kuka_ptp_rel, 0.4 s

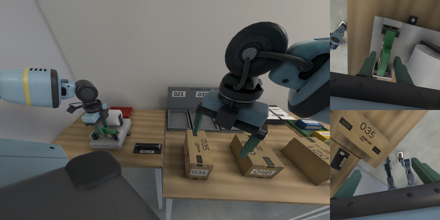R joints 137 2 -83 86 -71 98 -93, 427 68 1080, 0 0 -100, 0 -100 0, 110. L joints 63 116 -51 122 102 -68 -42, 297 534 920, 0 0 -100, 80 60 0, 39. Torso joints 391. Base. Camera 188 55 1311, 63 51 -58, 63 -78 0

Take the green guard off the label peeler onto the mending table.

L: GRIP(0.3)
